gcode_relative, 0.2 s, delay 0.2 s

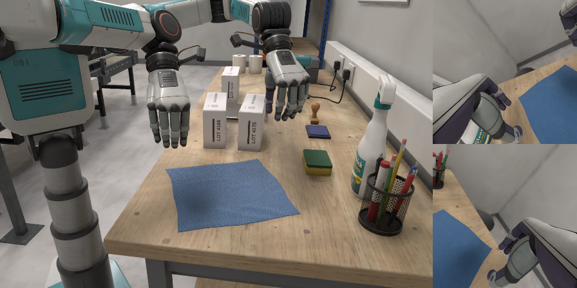R 419 167 1065, 2 0 -100, 93 -36 2, 38, tips 17 2 122, 21 55 121, 4 55 123, -12 56 119, -28 57 107. L 475 388 1088, 1 0 -100, -93 36 -1, 38, tips 17 -2 122, 21 -55 121, 4 -55 123, -13 -56 119, -28 -57 107. Camera 919 -109 1319, -73 54 -42, 59 81 0

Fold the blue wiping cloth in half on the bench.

T1 G91 G1 X-2.1 Y1.7 Z-1.0 A0.0 B0.0 C0.0 S38.3
T2 G91 G1 X-0.2 Y0.0 Z-1.1 A0.2 B0.0 C-0.5 S38.1
